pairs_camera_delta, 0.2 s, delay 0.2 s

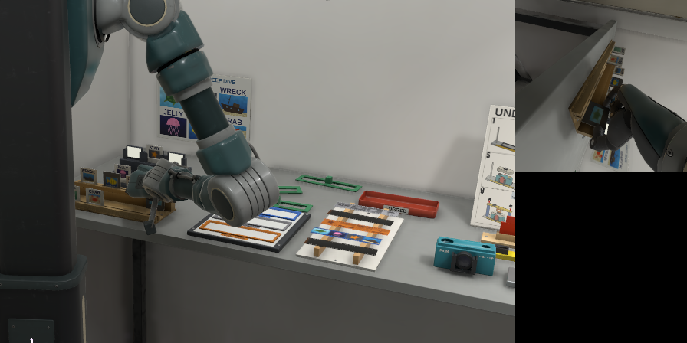R -239 60 1757, 28 22 93, -93 -17 32, 27, tips 16 18 107, 16 76 108, 6 45 63, -10 43 56, -22 41 51. Base. Camera 651, 4 -95 -31

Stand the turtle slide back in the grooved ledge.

position x=+0 y=+1 z=+1 grip=-3 thumb thumb_x=+0 thumb_y=+1 thumb_z=+0 index index_x=+0 index_y=-2 index_z=+0 middle middle_x=+0 middle_y=+0 middle_z=+1 ring ring_x=+0 ring_y=+0 ring_z=+0 little little_x=+1 little_y=+0 little_z=+1 | base forward=+0 left=+0 turn_left=+0.0
